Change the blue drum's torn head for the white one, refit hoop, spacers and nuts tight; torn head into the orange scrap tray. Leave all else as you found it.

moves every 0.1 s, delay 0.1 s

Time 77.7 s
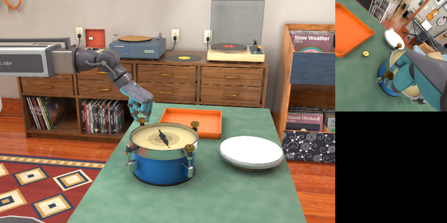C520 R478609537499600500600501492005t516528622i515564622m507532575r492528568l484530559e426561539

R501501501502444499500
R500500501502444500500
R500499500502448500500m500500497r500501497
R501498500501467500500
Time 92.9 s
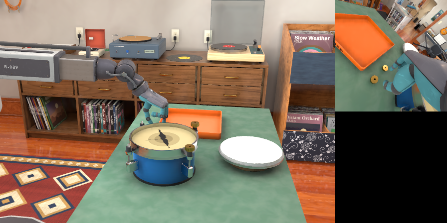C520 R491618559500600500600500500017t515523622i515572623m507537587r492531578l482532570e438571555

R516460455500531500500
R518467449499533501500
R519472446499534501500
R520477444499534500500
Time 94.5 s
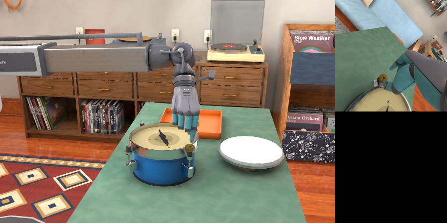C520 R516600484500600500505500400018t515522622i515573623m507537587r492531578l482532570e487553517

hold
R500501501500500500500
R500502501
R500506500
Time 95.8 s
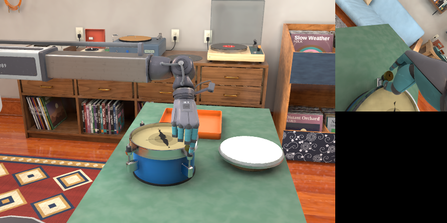C520 R516609484500600500504500400018t515522622i515573623m507537587r492531578l482532570e487561517

hold
Rt500505500i500494500
Rt500505500i500494500
Rt500500499i501495499
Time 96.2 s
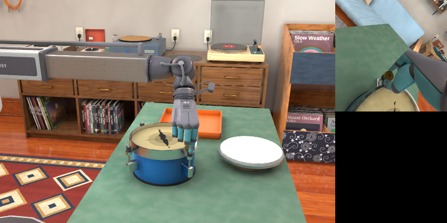C520 R516609484500600500504500400011t515526622i515567623m507537587r492531578l482532570e487561517

Rt500501500i500499500
Rt501512496i502489498m500499498r500500498l501500499
Rt502524492i503478494m500498496r500499496l501499497
Rt503531487i505470489m500498496l502499496
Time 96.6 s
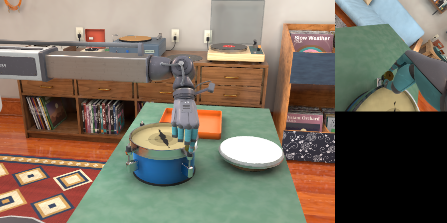C520 R516609484500600500504500400009t515526622i516565623m507537587r492531578l482532570e487562517

R500501500500496500500t504530487m500498496r500499496l502499496
R500501500500477500500t504531487i505470489m500498496r500499496l502500496
R501501501501457500500m500498496r500499496l501499496
R501501501501447499500t504531487m500499496r500499496l501499496
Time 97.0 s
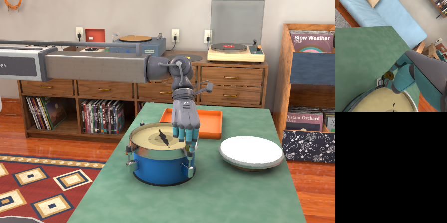C520 R516610484499600500518500402006t515528622i516563622m507534582r492530574l483531565e483562516

R501501500501444499500m500499496r500499496l501499496
R501501501500444499500m500499496r500499496
R501501501501444498500m500499496r500499496l500500498
R500501501501444498500t505531487m500499496r500499496l500501498
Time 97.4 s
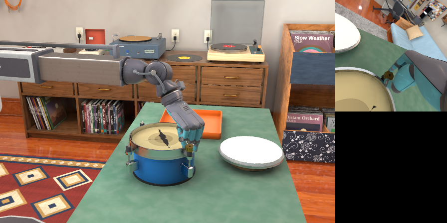C520 R517610484498600500583501444005t515528622i517563622m507533577r492529570l484530560e468561505

R500501501501448499500t504524491i503477493
R501500500501467499500t501508498i500492498m500500501r500501500l500500501
R501500500501487499500t499500500i499500500m500501503r500501502l500500501
Rt499500500i497502500
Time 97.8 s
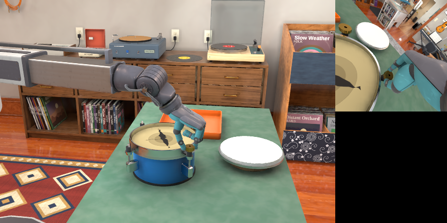C520 R517609484500600499600500509005t515527622i520562623m507532573r492528567l483530558e466561489

Rt500500499r500500501l501500501
R500501500i500501500
Rt501498499i500503500
Rt501497499i499507500m500501503r500500503l500500503
Rt501497500m500502507l499500503
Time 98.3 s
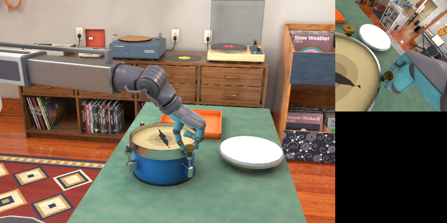C520 R517609485500600500599500512009t514525622i517565623m507533576r492529569l484530560e466561488

Rt500500501i498503500m500501504r499501503l499501507
Rt500502500m500501503r499501503l499501505
Rt500502500m500501503r499501503
Rt500502500r500501503l500501503
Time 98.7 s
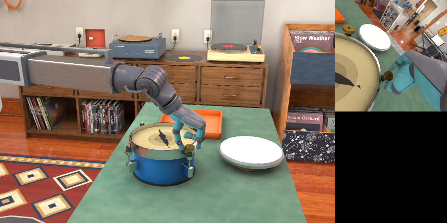C520 R517609484500600500599500511014t515523622i515571623m507534581r492529573l483531565e466561488

Rm500501503r500501503
Rm499501503l500501502
R500499500r500501502l500501502
R499498500m500501502l500501503
R497499501m500501501
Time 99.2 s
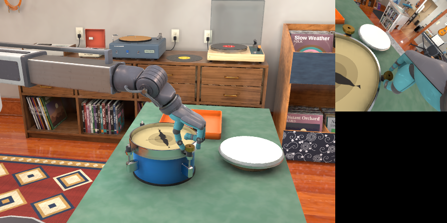C520 R517609484500600500599500511013t515525622i515570623m506536586r492531577l482532568e466561488

R495500503
R489500509
R488501515
R505501514
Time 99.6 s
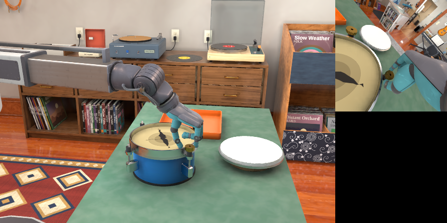C520 R514608486500600500599500511014t515525622i515572623m506536587r492531579l482532570e464561490

R523501507i500496500
R519501493i500499500
R505501480
R505501476
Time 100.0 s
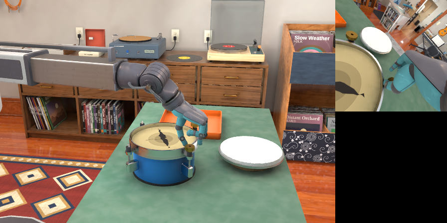C520 R519608489500600500599500511013t516525622i515570623m506537587r492531579l482532570e468560491

R510502478t494502499
R496502484t493508499
R478501492t496510498
R481501507t499504499
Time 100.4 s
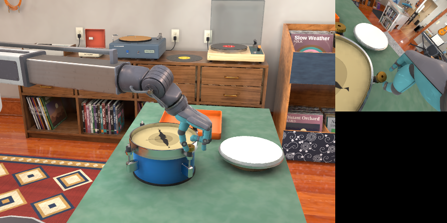C520 R519608480500600500599500511016t514522622i515570623m506537587r492531579l482532570e469561484

R495501521t501500500
R496501525
R491501521t502499501
R505501514t501499500
